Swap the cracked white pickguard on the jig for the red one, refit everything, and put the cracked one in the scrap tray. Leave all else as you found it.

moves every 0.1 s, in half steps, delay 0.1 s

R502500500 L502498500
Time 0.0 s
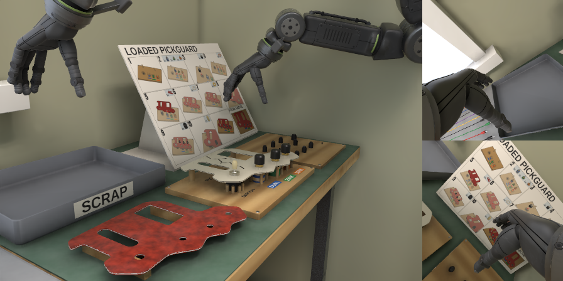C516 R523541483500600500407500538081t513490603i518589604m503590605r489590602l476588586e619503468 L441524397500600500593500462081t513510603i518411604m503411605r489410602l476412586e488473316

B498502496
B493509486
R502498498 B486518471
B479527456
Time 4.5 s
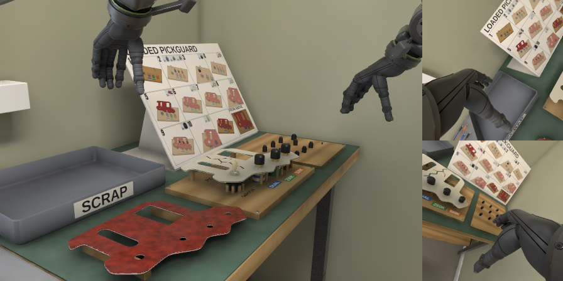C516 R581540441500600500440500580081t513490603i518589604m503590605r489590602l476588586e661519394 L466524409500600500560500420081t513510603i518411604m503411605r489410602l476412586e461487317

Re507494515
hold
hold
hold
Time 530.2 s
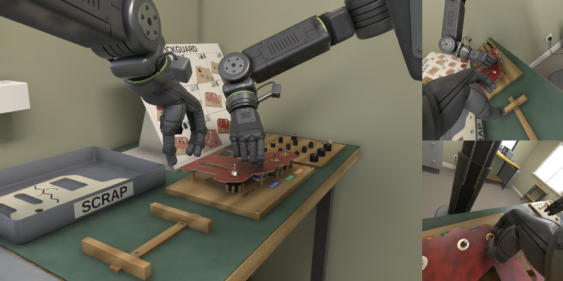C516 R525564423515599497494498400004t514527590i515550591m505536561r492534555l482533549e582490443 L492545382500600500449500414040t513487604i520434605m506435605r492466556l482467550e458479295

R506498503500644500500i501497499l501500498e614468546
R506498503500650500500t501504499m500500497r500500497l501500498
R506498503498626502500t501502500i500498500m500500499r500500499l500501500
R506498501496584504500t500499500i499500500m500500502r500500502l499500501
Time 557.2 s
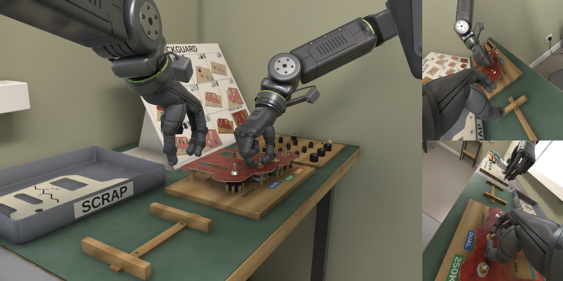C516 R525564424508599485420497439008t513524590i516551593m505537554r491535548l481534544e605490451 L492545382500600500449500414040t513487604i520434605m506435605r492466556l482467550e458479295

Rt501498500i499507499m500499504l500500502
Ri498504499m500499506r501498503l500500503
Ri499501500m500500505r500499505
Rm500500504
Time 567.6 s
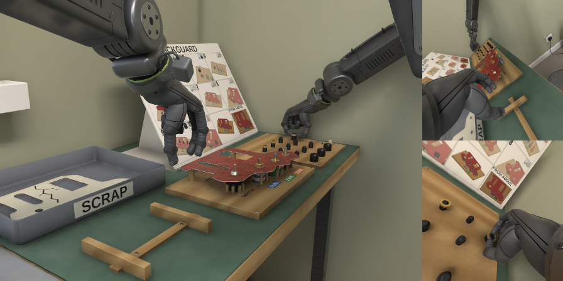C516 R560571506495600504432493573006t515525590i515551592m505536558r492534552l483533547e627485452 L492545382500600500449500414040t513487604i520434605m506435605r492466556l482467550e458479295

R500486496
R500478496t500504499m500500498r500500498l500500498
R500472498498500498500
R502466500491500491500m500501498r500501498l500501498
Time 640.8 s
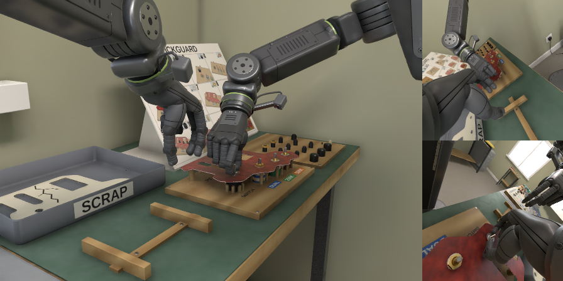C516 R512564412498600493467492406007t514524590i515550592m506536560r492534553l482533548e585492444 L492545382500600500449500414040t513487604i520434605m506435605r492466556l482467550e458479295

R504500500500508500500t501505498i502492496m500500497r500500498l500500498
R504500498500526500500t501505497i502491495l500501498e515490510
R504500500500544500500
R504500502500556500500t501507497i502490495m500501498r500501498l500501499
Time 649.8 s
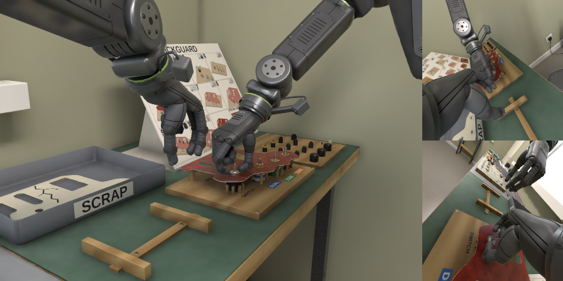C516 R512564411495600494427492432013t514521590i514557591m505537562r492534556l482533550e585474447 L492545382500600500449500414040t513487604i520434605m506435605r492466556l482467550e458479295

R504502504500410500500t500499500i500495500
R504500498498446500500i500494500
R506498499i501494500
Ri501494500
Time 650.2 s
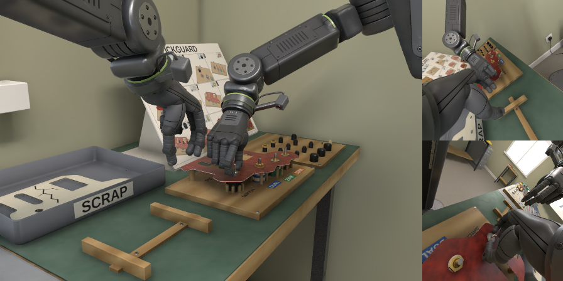C516 R512564412498600493466493406011t514521591i515552592m505536562r492534556l482533550e584488445 L492545382500600500449500414040t513487604i520434605m506435605r492466556l482467550e458479295

Ri501494500
Rt500502500i500498499
Rt501505498i501495496m500500499r500500499l500500499
Rt501506498i501494495m500500497r500500497l501500498
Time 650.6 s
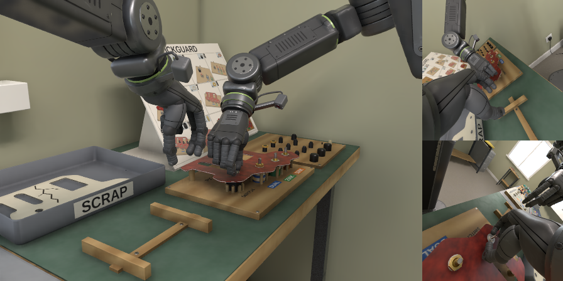C516 R512564412498600493468492406009t514521591i515550593m505536562r492534556l482533550e584488444 L492545382500600500449500414040t513487604i520434605m506435605r492466556l482467550e458479295

Rt501507498i502492496
R502498500500504502500i502491495m500500497l501500498
R502498500500520500500t501506498i502490495m500500497r499500498l500500498e511488507
R504500500500538500500t500507497i501489494r499500498l500500498
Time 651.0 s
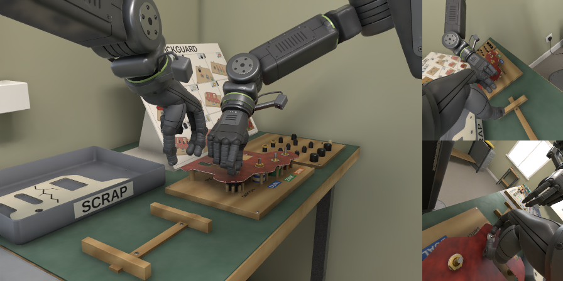C516 R512564412498600493467492406006t515525590i516550593m505536559r492534553l483533548e584488445 L492545382500600500449500414040t513487604i520434605m506435605r492466556l482467550e458479295

R504500500500554500500i501488493m500500497r500500498l500500498
R504500500500562500500t501508496r500500498l500500498e526466517
R502500502500566500500
R502500502500566500500t505509496i502486492m500501498r500500498l500501498
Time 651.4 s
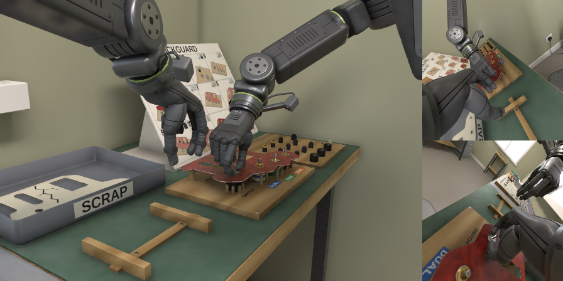C516 R513564412496600494443493418006t510525590i515551593m505537556r492534550l482533546e587485447 L493545382500600500449500414040t513487604i520434605m506435605r492466556l482467550e458479295

R501500506500566500500
R501502506498566500500
R506502501498566502500i497487492m500501499r500501499l500501499
R508500497498566502500t506509496r500501499e430402459
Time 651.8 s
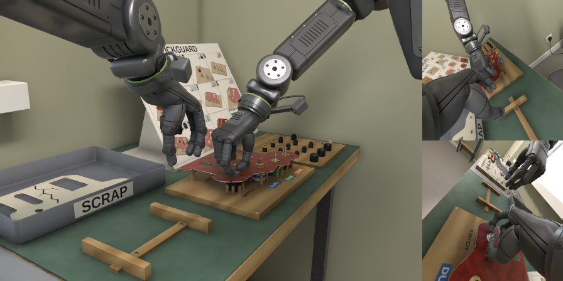C516 R512564412495600495419493442005t511525590i522549593m505538554r492534549l482534544e586475447 L492545382500600500449500414040t513487604i520434605m506435605r492466556l482467550e458479295

R504500500500568502500e436428459
R499500512500564502500t506509495i501488492m500500499r500501499l500501499
R500502516500548500500t503511495i503488493
Rt498508496i501490494
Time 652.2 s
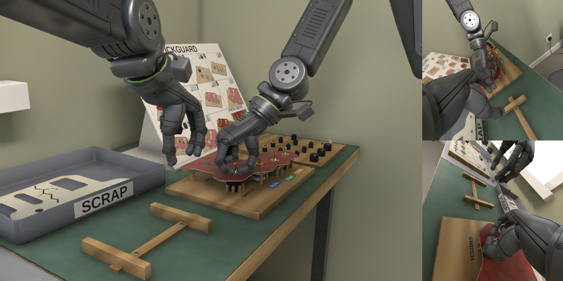C516 R512564411492600496404491472000t519529588i519544590m505538553r492535548l482535543e577463442 L492545381500600500449500414040t513487604i520434605m506435605r492466556l482467550e458479295

R505500515t496503499i498495497m500499502r500500501l500500501
Rt497492503i499506500m500500505r500499503l501499502
Rt497487504i498514501m500499507r500499505l501498505
Rt498486505i498515501m500499504l500499503
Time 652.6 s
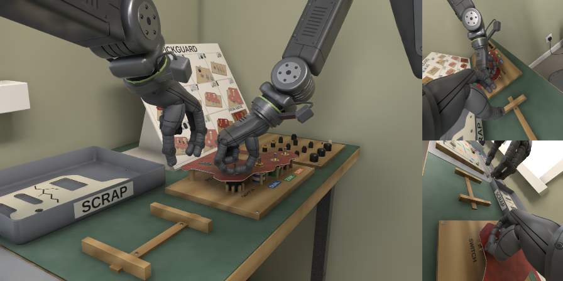C516 R512564410493600496402492480000t516532587i516546590m505537556r492535549l482535544e575462440 L492545381500600500449500414040t513487604i520434605m506435605r492466556l482467550e458479296

Rt498485505i497514501m500500502
Rt499491502i499505501m500500504r500500502l500500501
Rt500498500i500500501l500500502
Ri500498500r500500502
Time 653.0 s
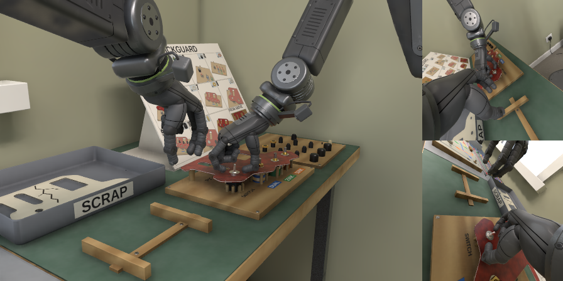C516 R512564414492600496402492481018t514518591i514561592m505537561r492534553l482534547e576461441 L492545382500600500448500414040t513487604i520434605m506435605r492466556l482467550e458479296

hold
Rr500499502l501499502
Rt500501500
hold
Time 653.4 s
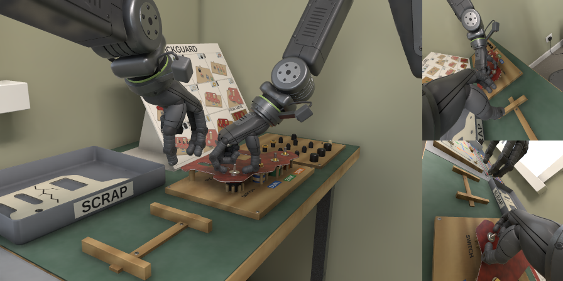C516 R512564413492600497402492480016t514519591i514559591m505537563r492534555l482533550e576462441 L492545382500600500449500414040t513487604i520434605m506435605r492466556l482467550e458479295

hold
hold
Rt500501499
R504498498502498500500
R502492496504482496500
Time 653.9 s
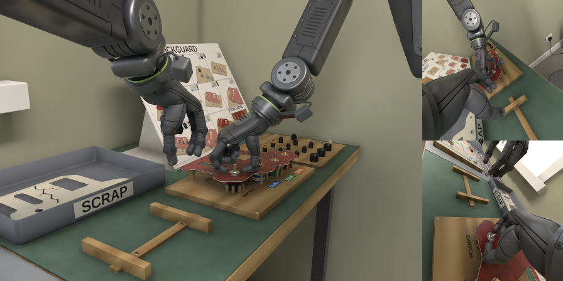C516 R512564413492600497402492480016t514520591i514559591m505537563r492533556l482533550e575462441 L492545382500600500449500414040t513487604i520434605m506435605r492466556l482467550e458479295

R502486496505462494500
R500478496505446490500
R502474498505436488500t500499501
R502470500510434485500e521514514
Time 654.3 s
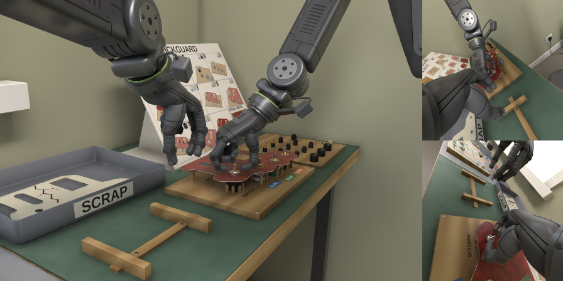C516 R512563412495600498406494466015t514520590i514559591m505537563r492533556l482533550e576461441 L492545382500600500449500414040t513487604i520434605m506435605r492466556l482467550e458479295

R504468502512438481500t500501500i500498500e517514512
R505468511516464480500t500503499i500497499m500500499r500500499e500490498
R510470523516496480500t500502500i500499500m500500499r499500500e488462485
R516476540518526478500t500504499i500497499r500500499l500500499e479442474
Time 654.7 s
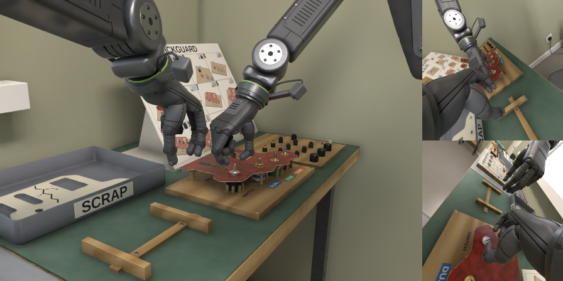C516 R513558412504600503422505438014t514521590i514558591m505537562r492533556l482533550e579462443 L492545382500600500449500414040t513487604i520434605m506435605r492466556l482467550e458479295

R524482559519544476500t500500501i500500501m500500501r500501500l499500500e479436470
R535488586519556472500t500499500m500500501l500501500e490446477
R543490611517562470500l500500501e503464490
R549494630515564471500t500499500l501500500e525486511
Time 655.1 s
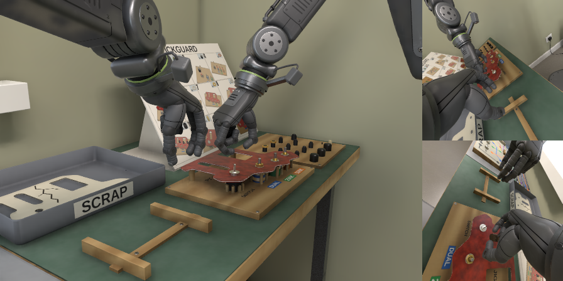C516 R516555420518598510414520453012t514523590i514557592m505537562r492534555l482533550e576453439 L492545382500600500449500414040t513487604i520434605m506435605r492466556l482467550e458479295

R554498640511566473500r500499500e541510528
R557502645506566483500e564530545
R561506645503566492500e583542553
R563508645502566500500e597552554
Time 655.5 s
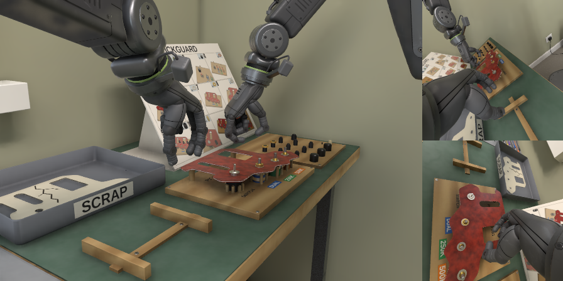C516 R522555438533594508408534481013t514522590i514557592m505537563r492534555l482533550e581452442 L492545382500600500449500414040t513487604i520434605m506435605r492466556l482467550e458479295

R563512645502566504500e597566550
R563518645501566506500e594574542
R564524643501566506500e583580533
R560530635501564506500e568582523
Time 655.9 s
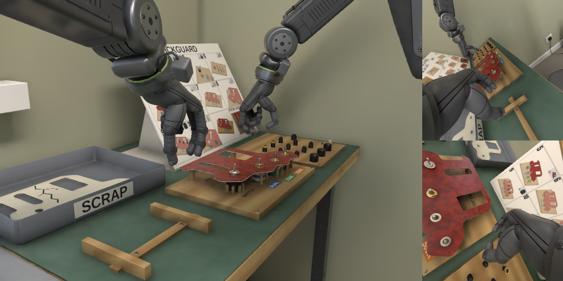C516 R532556463534594495408535518013t514522590i514557592m505537563r492533555l483533550e596461450 L492545382500600500449500414040t513487604i520434605m506435605r492466556l482467550e458479295

R556536620503564508500e557578516
R548540596510562517500e553568510 Le500504504
R539544570517560526500e556556506
R526540541525552535500e564550503
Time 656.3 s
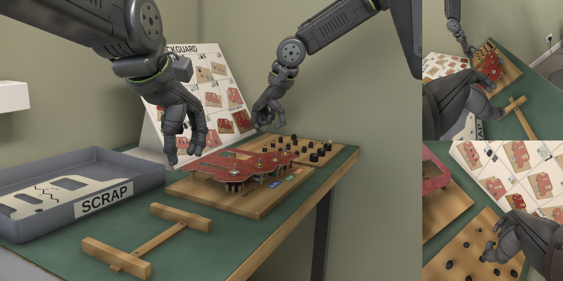C516 R540562482527595485418531549013t514522590i514557592m505537563r492533555l483533550e606472453 L492545382500600500449500414040t513487604i520434605m506435605r492466556l482467550e458479295

R516536516528544537500e568560499
R508528499532528540500e565560497
R503518494531516535500
R501508494525506527500
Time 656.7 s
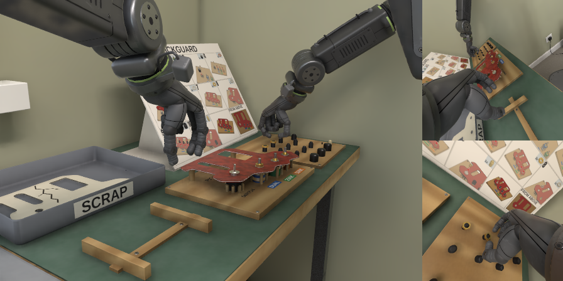C516 R543568487507600494430509571013t514522590i514557592m505537563r492533555l483533550e617481453 L492545382500600500449500414040t513487604i520434605m506435605r492466556l482467550e458479295

hold
hold
hold
hold
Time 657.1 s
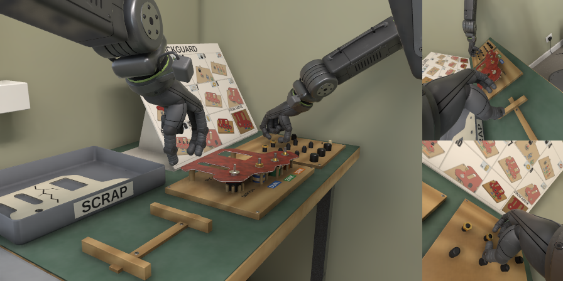C516 R543569487496600504432494573013t514522590i514557592m505537563r492533555l483533550e622486453 L492545382500600500449500414040t513487604i520434605m506435605r492466556l482467550e458479295

hold
hold
Re511518495
Re519540490
Re526556485
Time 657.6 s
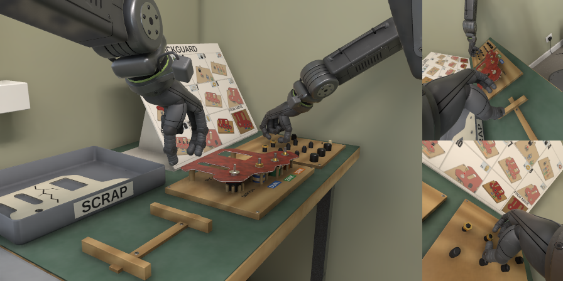C516 R543569487496600505432494573013t514522590i514557592m505537563r492533555l483533550e623486452 L492545382500600500449500414040t513487604i520434605m506435605r492466556l482467550e458479295

Re528564481
Re524566478
Re523568474
Re517568472
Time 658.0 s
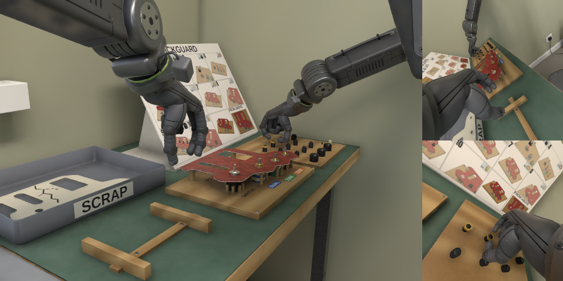C516 R543569487496600505432494573013t514522590i514557592m505537563r492533555l483533550e627495450 L492545382500600500449500414040t513487604i520434605m506435605r492466556l482467550e458479295

Re513568469
Re509556473
hold
hold
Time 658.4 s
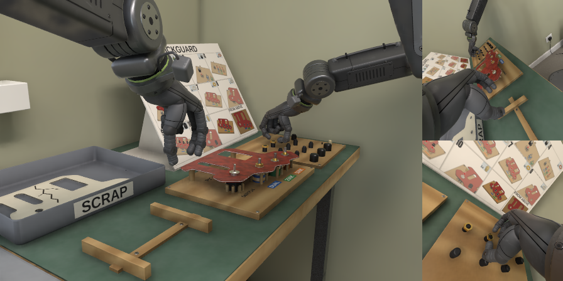C516 R543569487496600505432494573013t514522590i514557592m505537563r492533555l483533550e630505446 L492545382500600500449500414040t513487604i520434605m506435605r492466556l482467550e458479295

hold
hold
hold
R498502502500496502500
R496508504502492502500
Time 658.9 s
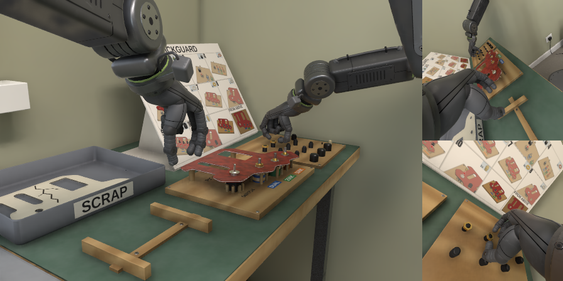C516 R543569487496600505432494573013t514522590i514557592m505537563r492533555l483533550e630507445 L492545382500600500449500414040t513487604i520434605m506435605r492466556l482467550e458479295

R496510504502492502500
R498508502t500503500i500497500
Rt500505500i500495500
R502502498i501494500
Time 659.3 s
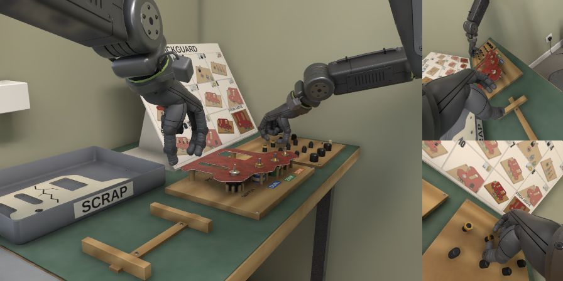C516 R542570488495600505430493571012t514522590i514557592m505537563r492533555l483533550e629507444 L492545382500600500449500414040t513487604i520434605m506435605r492466556l482467550e458479295

Ri501494500
Ri501494500
Rt500499500i500498499
Rt500500499i500498498m500500499
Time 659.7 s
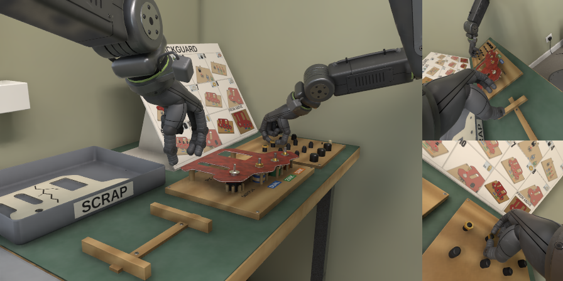C516 R542571488494600505429492570005t514526591i515551592m505537563r492533555l483533550e629508444 L492545382500600500449500414040t513487604i520434605m506435605r492466556l482467550e458479295

Rt501504498i501496497m500500497r500500498l500500498
Rt501505497
R502496498t501506498i501494498m500500497r500500497
R502492498m500500497l501500498
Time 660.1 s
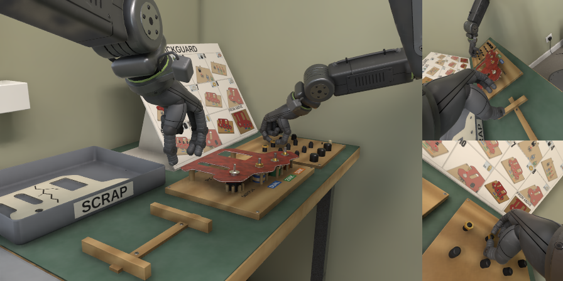C516 R542571488494600505429492570004t514526590i516549591m505537561r492533554l482533549e629508444 L492545382500600500449500414040t513487604i520434605m506435605r492466556l482467550e458479295

R502488498r500500498
R502484498m500500497r500500498l500500498
R502480498t501506498r500500498l500500498
R500474500498500498500
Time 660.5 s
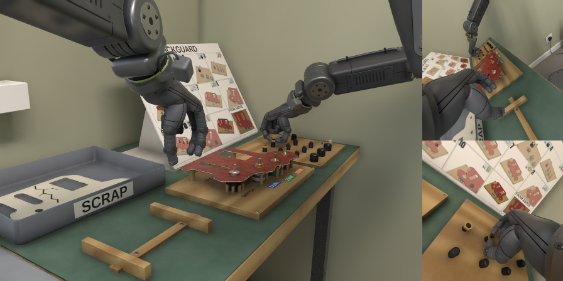C516 R542570488494600505429492570004t515526590i515548592m505537557r492533551l483533547e630507445 L492545382500600500449500414040t513487604i520434605m506435605r492466556l482467550e458479295

R500470500491500491500m500500498r500500498l500500498
R498464500480496480500
R497456494475480471500
R494448483471458467500m500501498r500501499l500501499
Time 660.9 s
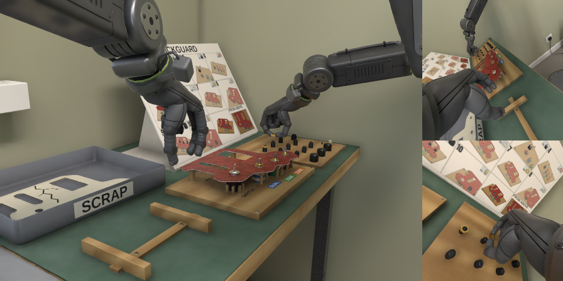C516 R542566488498600502429498571003t515526590i515548592m505537554r492533549l482533544e629505446 L492545382500600500449500414040t513487604i520434605m506435605r492466556l482467550e458479295

R490448459474436463500
R485450430478418463500
R482458404487406470500
R481466389494396481500r499501499l500501499
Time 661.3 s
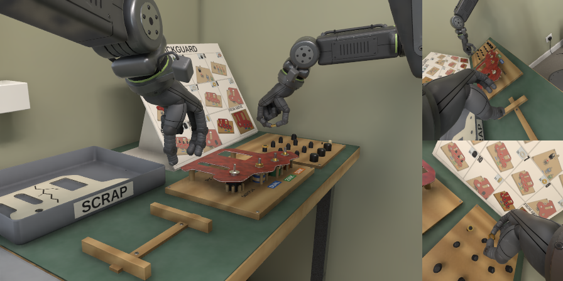C516 R541559483518598490415521548004t515526590i515548592m505538553r492534548l482534543e622498449 L492545382500600500449500414040t513487604i520434605m506435605r492466556l482467550e458479295

R482476382497392492500
R485484378498390498500
R487492376498390502500
R487496376497390506500e484506498
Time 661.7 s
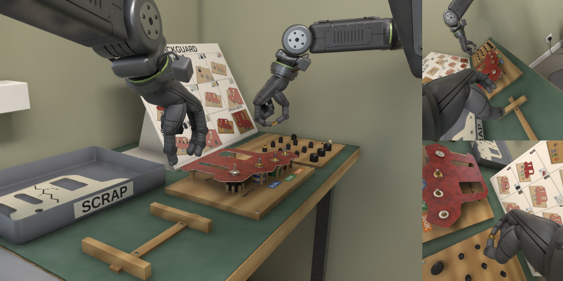C516 R539554467529596502404529496004t515526590i515548592m505538553r491535547l482535543e620497450 L492545382500600500449500414040t513487604i520434605m506435605r492466556l482467550e458479295

R489500378490388515500r500501499e486512497
R488504380484388522500
R491510389475388528500e479524492
R492514401469390527500e464510496
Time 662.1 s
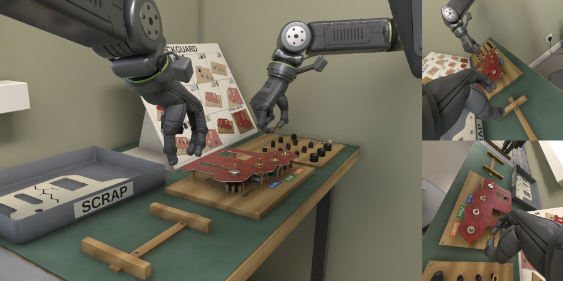C516 R536554448519597513421523443004t515526590i515548592m505538553r491536547l482535543e618498449 L492545382500600500449500414040t513487604i520434605m506435605r492466556l482467550e458479295

R492518419465394525500e446494500
R494520437464400518500e427480503
R496522459471412511500e418476499
R498522478479426506500e420474498
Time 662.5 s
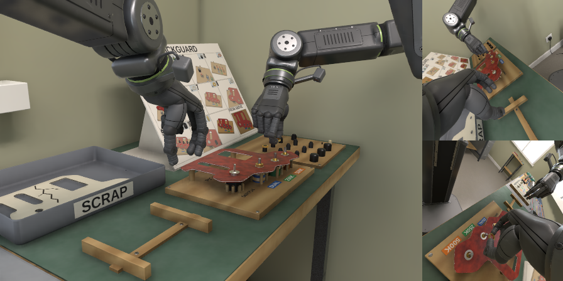C516 R535556436502600504458505409004t515526590i515548592m505538553r491536547l482535542e612499449 L492545382500600500449500414040t513487604i520434605m506435605r492466556l482467550e458479295

R499518490490448503500e438478496
R500512496e460484498
R502506498e480490498
hold
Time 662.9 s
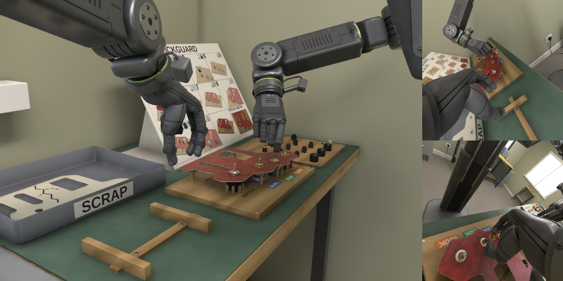C516 R534559432499600493497493400004t515526590i515548592m505538552r491536547l482535542e602495449 L492545382500600500449500414040t513487604i520434605m506435605r492466556l482467550e458479295

hold
hold
hold
R502500500
R502502500e492492501
